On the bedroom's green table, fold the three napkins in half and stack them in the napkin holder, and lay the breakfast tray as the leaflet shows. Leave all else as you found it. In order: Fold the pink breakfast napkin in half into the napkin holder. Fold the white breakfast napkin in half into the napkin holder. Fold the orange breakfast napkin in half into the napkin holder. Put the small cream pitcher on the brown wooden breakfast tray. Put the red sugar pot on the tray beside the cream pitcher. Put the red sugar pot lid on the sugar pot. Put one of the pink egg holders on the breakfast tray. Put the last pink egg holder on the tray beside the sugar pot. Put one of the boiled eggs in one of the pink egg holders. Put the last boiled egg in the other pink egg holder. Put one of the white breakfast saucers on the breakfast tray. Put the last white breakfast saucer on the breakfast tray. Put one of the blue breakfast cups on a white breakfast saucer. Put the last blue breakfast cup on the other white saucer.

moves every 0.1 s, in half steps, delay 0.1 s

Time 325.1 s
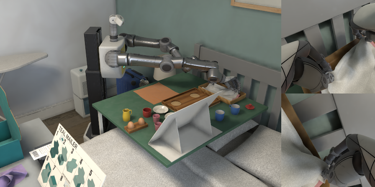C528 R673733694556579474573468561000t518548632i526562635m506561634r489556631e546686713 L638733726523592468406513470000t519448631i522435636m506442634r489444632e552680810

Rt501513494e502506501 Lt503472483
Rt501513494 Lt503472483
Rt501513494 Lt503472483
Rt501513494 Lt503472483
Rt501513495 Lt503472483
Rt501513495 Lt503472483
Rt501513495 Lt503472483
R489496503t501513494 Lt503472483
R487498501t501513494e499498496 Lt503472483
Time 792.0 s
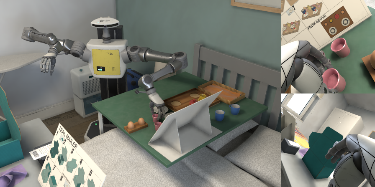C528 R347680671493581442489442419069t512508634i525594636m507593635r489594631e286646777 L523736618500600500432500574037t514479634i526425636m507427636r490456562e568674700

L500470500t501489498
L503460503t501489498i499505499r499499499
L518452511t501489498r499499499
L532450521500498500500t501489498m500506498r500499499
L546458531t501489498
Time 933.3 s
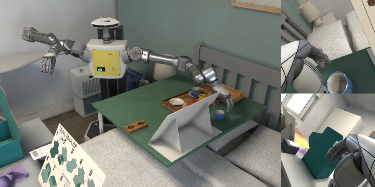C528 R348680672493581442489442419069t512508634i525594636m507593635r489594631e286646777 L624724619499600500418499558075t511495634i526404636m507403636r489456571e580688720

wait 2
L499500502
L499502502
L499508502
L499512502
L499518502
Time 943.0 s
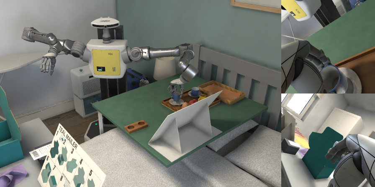C528 R348680672493581442489442419069t512508634i525594636m507593635r489594631e286646777 L560726669500600500575500434050t513486634i526419636m507420636r489454560e584669734

Lt499487499
Lt499487499
Lt499487498
L498498501t499487498
L498502499498494499500t499487498
L498504499498488499500t499487499
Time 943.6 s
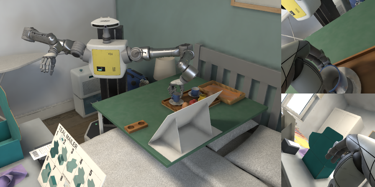C528 R347680671493581442489442419069t512508634i525594636m507593635r489594631e286646777 L560727668500600500577500436050t513486634i526419636m507420636r489454560e584669734

L499504502t499487499
L499506502t499487499
L500506500t499487499
L499506502t499487499
L499504502t499487498
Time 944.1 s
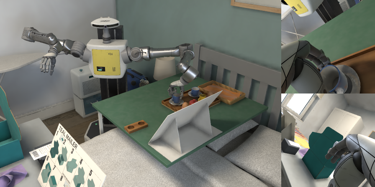C528 R348680671493581442489442419069t512508634i525594636m507593635r489594631e286646777 L560729668500600500579500439050t513486634i526419636m507420636r489454560e584670734

L499504502t499487498
L498506501t499487498
L498506501t499487499
L499506502t499487499
L499504502t499487499
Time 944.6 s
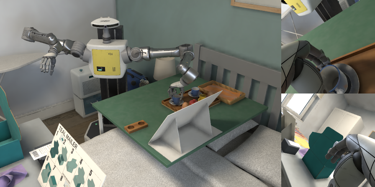C528 R348680671493581442489442419069t512508634i525594636m507593635r489594631e286646777 L560731668500600500579500438050t513486634i526419636m507420636r489454560e584670734

L497502503t499487499
Lt499487498
Lt499487498m500504499
L499498502t499486498
Lt499487499
Lt499487499
Lt499487499
Lt499487499
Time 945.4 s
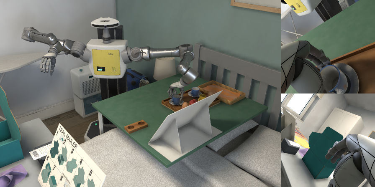C528 R347680672493581442489442419069t512508634i525594636m507593635r489594631e286646777 L560731668500600500579500438052t512488634i526419636m507420636r489454560e584670734

Lt499487499
Lt499493500i499503500m500502500
Lt500500499i500501500m500501500
Lt500501500i500499500m500499500
hold
Lt500501500i500499500m500498500
Li500498500
Lt499504500i500495500m500495500r500500501
Lt499506500i500490500m500489500r500502505
Lt499508500i500488500m500487500r501503507
Li499491500m500490500r500503507
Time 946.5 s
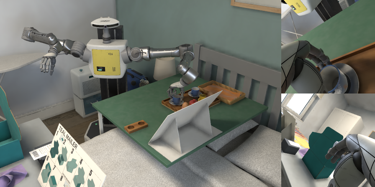C528 R347680672493581442489442419069t512508634i525594636m507593635r489594631e286646777 L560731668500600500579500438070t511494634i526408636m507408636r489456564e584670734

Lt500502500r500501506
Lt500499500r500500504
L499494502t500498500
L499488502
L499478502r500500501
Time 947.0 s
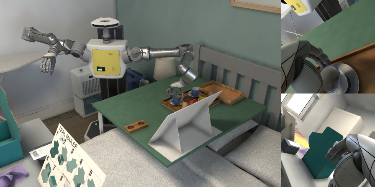C528 R348680671493581442489442419069t512508634i525594636m507593635r489594631e286646777 L560730668500600500579500438076t511495634i525404636m507403636r489457571e584670734

L499464502
L496448501500498500500t499503500i500496500m499496500
L487434501500494500500t499506500i500492500m500493500
L477430500500492500500t498509500i500490500m500490500
L467430500500488500500t498510500m500489500
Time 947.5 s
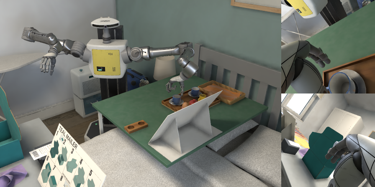C528 R348680672493581442489442419069t512508634i525594636m507593635r489594631e286646777 L558716668500600499581500441089t510501634i525396636m507396636r489457571e584666735

L455438497502484501500t499509499i500495500m500491499
L445446496502482501500i500494499
L437458496500480500500
L431468496500478500500
L427474495499476502500
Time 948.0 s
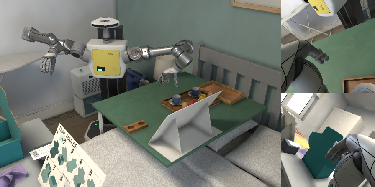C528 R347680672493581442489442419069t512508634i525594636m507593635r489594631e286646777 L543704666501600500590499456104t509510633i526387635m507387635r489457571e583663734

L427476493499476502500
L427478495499476502500
L425478495499476502500
L425478495499476502500
L425478495498476501500
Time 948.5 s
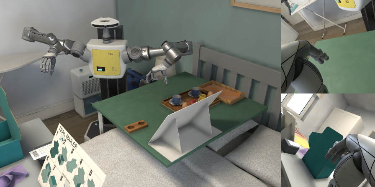C528 R347680672493581442489442419069t512508634i525594636m507593635r489594631e286646777 L523698664501600501597499477104t509510633i526387635m507387635r489457571e582664731

L425482495497476503500e494500482
L423484494499476504500e493502478
L423486494499474502500
L423490492498474501500
L423492492498474501500
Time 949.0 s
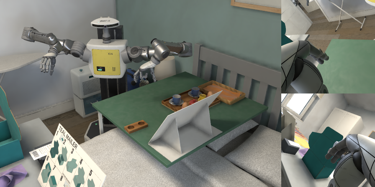C528 R347680672493581442489442419069t512508634i525594636m507593635r489594631e286646777 L503694662501600501600499500104t509510633i526387635m507387635r489457571e580665724

L423492494498476501500
L423490494498476501500
L423492494499474504500
L423492494499474504500
L423492494498474501500
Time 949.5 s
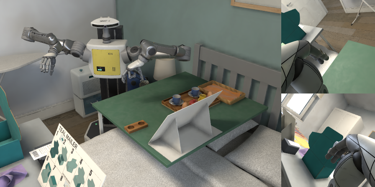C528 R347680672493581442489442419069t512508634i525594636m507593635r489594631e286646777 L483692660501600501597499524104t509510633i526387635m507387635r489457571e575668711

L429492494498478501500
L441494495498482501500
L459496498498486501500
L475496502499492502500
L487496501499496502500
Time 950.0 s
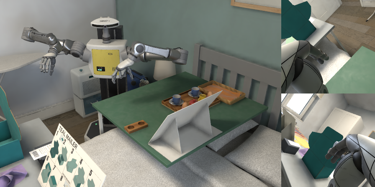C528 R347680671493581442489442419069t512508634i525594636m507593635r489594631e286646777 L469690659500600500592500538104t509510633i526387635m507387635r489457571e568668701

L496500501
L499500502
hold
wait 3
L502500501
hold
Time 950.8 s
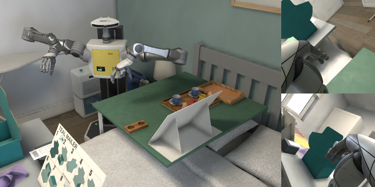C528 R347680672493581442489442419069t512508634i525594636m507593635r489594631e286646777 L468690658500600500592500539104t509510633i526387635m507387635r489457571e568669700

hold
hold
hold
hold
hold
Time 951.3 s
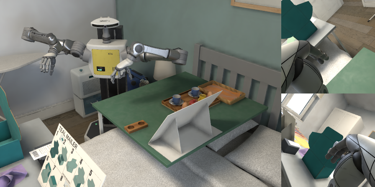C528 R347680672493581442489442419069t512508634i525594636m507593635r489594631e286646777 L468690658500600500592500539104t509510633i526387635m507387635r489457571e568669700

hold
hold
hold
hold
hold
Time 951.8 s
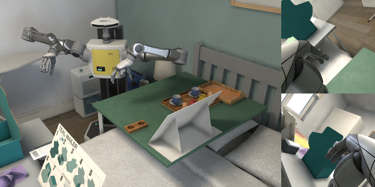C528 R347680672493581442489442419069t512508634i525594636m507593635r489594631e286646777 L468690658500600500592500539104t509510633i526387635m507387635r489457571e568669700

done
